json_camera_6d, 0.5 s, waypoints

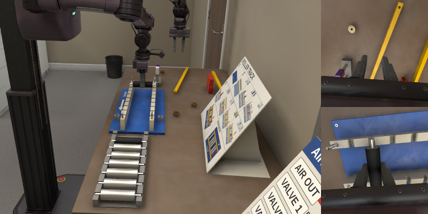R -83 -108 1457, -3 91 42, -1 42 -91, 27. L 100 -316 1728, -3 91 41, 100 3 0, 32. Base. Camera 573, 3 -91 -42
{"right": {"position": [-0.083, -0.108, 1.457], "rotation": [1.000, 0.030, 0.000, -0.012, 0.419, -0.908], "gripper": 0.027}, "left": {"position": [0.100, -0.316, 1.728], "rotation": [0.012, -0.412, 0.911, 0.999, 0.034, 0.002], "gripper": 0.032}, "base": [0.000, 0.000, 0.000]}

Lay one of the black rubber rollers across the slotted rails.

{"right": {"position": [-0.083, -0.088, 1.467], "rotation": [1.000, 0.030, 0.000, -0.012, 0.419, -0.908], "gripper": 0.000}, "left": {"position": [0.100, -0.316, 1.728], "rotation": [0.012, -0.414, 0.910, 0.999, 0.034, 0.002], "gripper": 0.032}, "base": [0.000, 0.000, 0.000]}
